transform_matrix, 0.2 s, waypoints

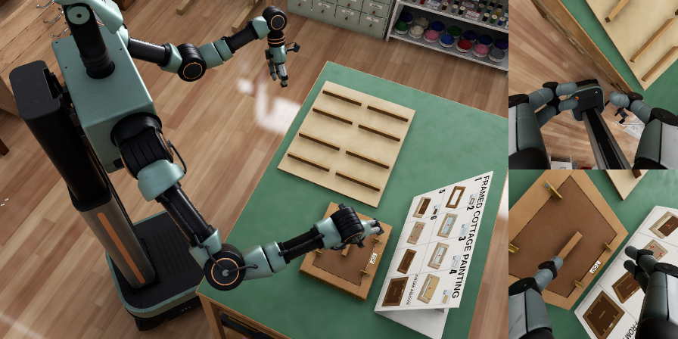R 548 -524 905, 41 9 -91, 91 -11 40, 91, tips 0 -55 146, 12 54 147, -12 54 147. L 621 109 927, -6 -33 -94, -16 -93 33, 41, tips 0 30 129, 12 -29 131, -12 -29 131. Base. Camera 37 -912 2153, 23 50 -84, 90 -44 -2
right matrix: 0.063 0.908 0.414 0.548 0.989 -0.112 0.095 -0.524 0.132 0.404 -0.905 0.905; gripper: 0.091; thumb: 0.000 -0.055 0.146; index: 0.012 0.054 0.147; middle: -0.012 0.054 0.147
left matrix: 0.986 -0.159 -0.056 0.621 -0.169 -0.929 -0.329 0.109 0.000 0.334 -0.942 0.927; gripper: 0.041; thumb: 0.000 0.030 0.129; index: 0.012 -0.029 0.131; middle: -0.012 -0.029 0.131
base: 0.000 0.000 0.000

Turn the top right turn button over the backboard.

right matrix: 0.222 0.889 0.400 0.547 0.964 -0.262 0.049 -0.509 0.148 0.375 -0.915 0.907; gripper: 0.092; thumb: 0.000 -0.054 0.145
left matrix: 0.986 -0.160 -0.055 0.621 -0.169 -0.929 -0.331 0.109 0.001 0.335 -0.942 0.926; thumb: 0.000 0.029 0.129; middle: -0.012 -0.028 0.131
